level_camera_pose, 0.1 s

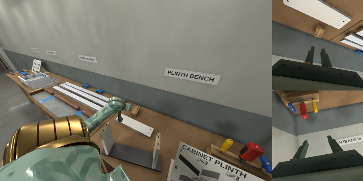R 488 276 150, 33 57 76, -91 -1 41, 66. L -65 468 539, 26 67 69, -94 2 33, 22. Base. Head 49 31. Camera 705, 0 51 86, 100 0 0
R622569288533557576409499541066 L484617385526567569406502533022 B500500500 E500500

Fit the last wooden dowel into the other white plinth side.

B482523483
